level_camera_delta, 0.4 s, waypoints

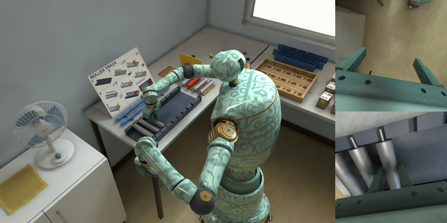R -144 1154 1154, 1 100 0, 63 -1 78, 29. L -129 1030 672, -1 100 1, 82 1 -58, 110. Base. Camera 1998, -3 69 73, 100 5 0

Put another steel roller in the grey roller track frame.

R501501500500500500511 L500500500 B500500500
